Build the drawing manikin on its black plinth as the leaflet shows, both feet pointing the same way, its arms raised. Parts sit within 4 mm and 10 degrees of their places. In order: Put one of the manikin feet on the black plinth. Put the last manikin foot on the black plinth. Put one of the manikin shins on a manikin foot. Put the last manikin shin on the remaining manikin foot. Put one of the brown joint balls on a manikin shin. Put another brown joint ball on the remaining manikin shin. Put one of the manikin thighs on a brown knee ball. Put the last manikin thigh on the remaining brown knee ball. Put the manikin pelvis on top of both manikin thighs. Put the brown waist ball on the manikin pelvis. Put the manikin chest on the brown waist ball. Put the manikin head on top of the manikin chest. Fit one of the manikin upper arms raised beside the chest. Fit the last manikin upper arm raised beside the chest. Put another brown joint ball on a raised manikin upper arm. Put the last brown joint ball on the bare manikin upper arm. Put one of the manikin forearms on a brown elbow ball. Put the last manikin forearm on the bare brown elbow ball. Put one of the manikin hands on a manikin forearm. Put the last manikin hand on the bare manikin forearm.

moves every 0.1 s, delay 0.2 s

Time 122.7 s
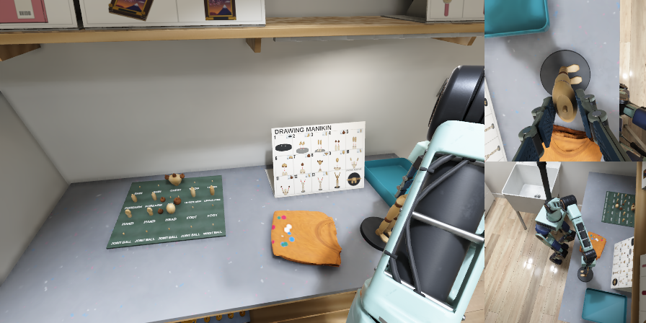C538 R629624364499600501532501405032e569524307 E503539

hold
R499502500500500500510
hold
R500500500
hold
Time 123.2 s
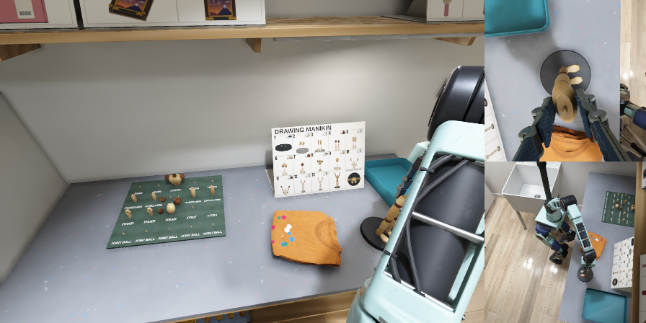C538 R629624364499600501532501405035e569524307 E503539

hold
R500500500
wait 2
R500489500
R498478500
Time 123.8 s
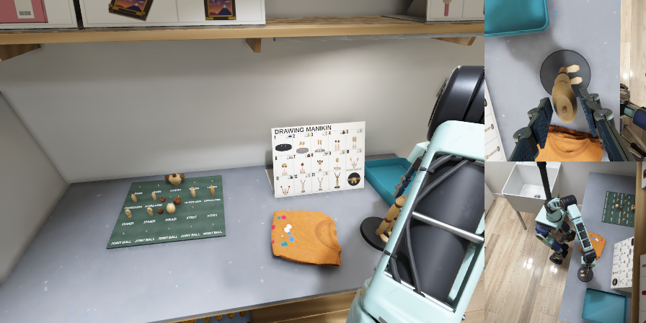C538 R628624364499600501532501405042e569524307 E503539

R488474502501496500500
R476477505501491500500
R462485507501490500500
R453494509501492500500
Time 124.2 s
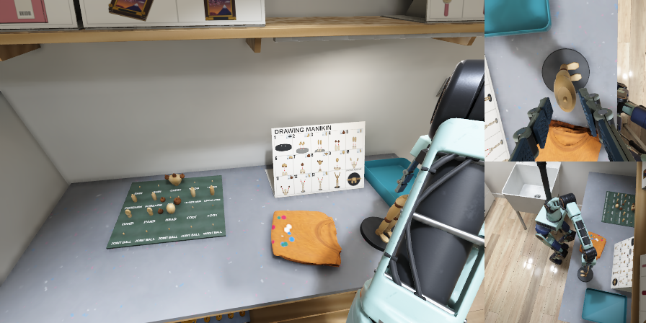C538 R626617365499600501534502406042e567522305 E503539

R448499510501493500500
R446501510501492500500
R447502509501492500500
R447503509501492500500
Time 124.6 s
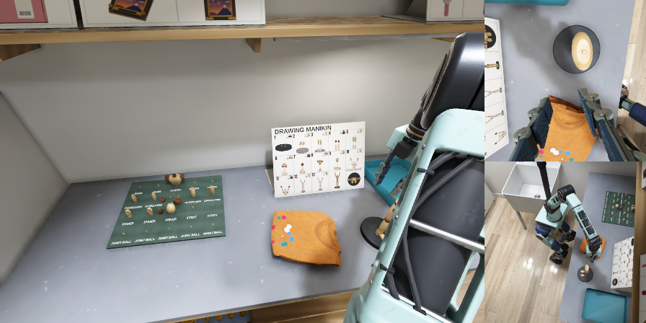C538 R607613368499600503546503411042e557515300 E503539

R447503510501491500500
R448503510501491500500
R448503510501491500500
R447504509501491500500
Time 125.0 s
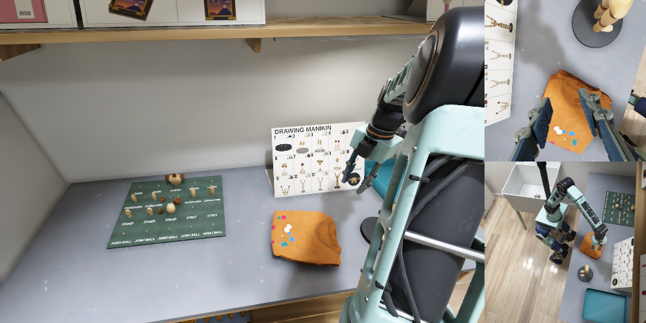C538 R584614372500600505557504418042e548511296 E503539

R447505509501491500500
R448505510501491500500
R448506510501491500500
R448508509501491500500
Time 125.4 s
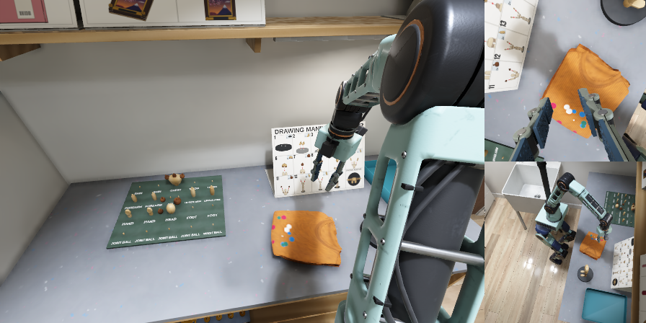C538 R561616376500600506567505426042e542509294 E503539

R449508510502491500500
R449509510502491500500
R448510510501491499500
R448511510501491499500
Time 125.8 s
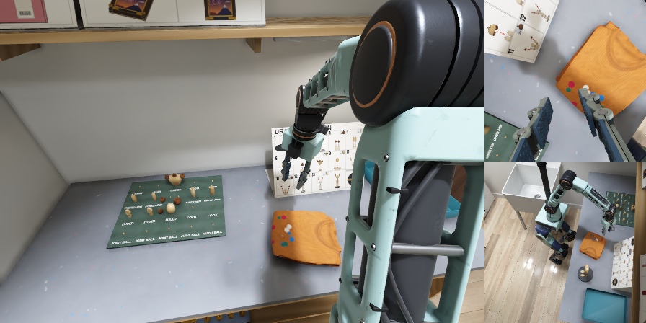C538 R539619380500600508577506436042e536510296 E503539

R448512509502491500500
R449513509502491500500
R450513510502491499500
R450514510501492499500
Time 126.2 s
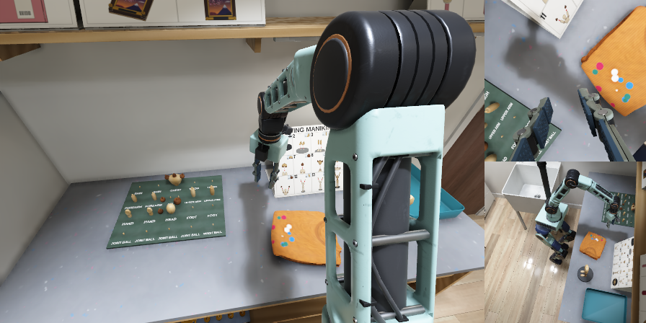C538 R516624384500600510585505447042e529513300 E503539

R449515509501492500500
R449516509502491500500
R450516509502491499500
R450517509502491499500
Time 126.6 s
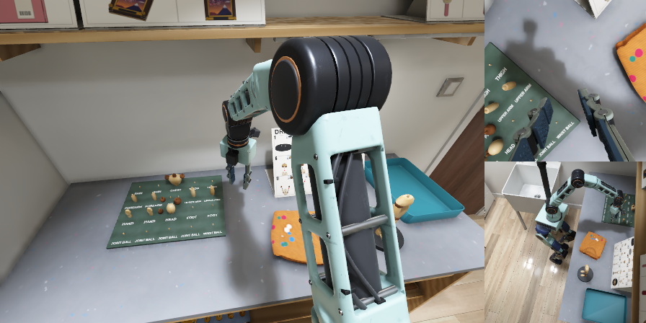C538 R494630388500599511591505459042e520518307 E503539

R451518509502491499500
R451517509502491499500
R450517510502491499500
R450518510502492500500
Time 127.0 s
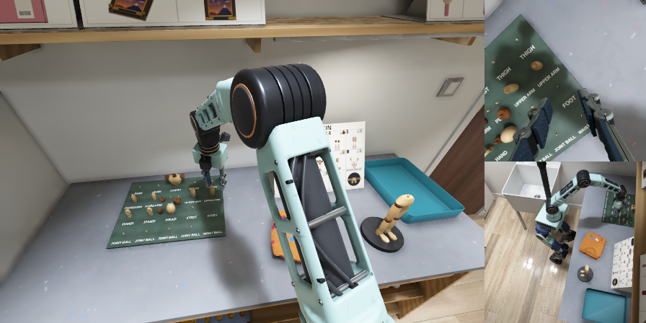C538 R472637392500599513596504471043e509527314 E503539

R451518509502493500500
R451519509502493499500
R452521509502492499500
R457523508502492499500
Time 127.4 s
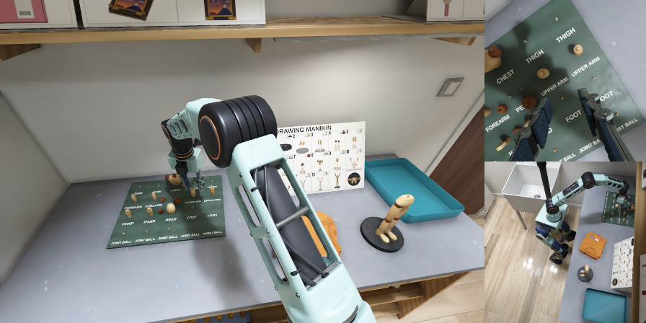C538 R450645396500599515599502483042e497540319 E503539

R470521506502494500500
R483518503501496500500
R493509502
R498502501501499501500
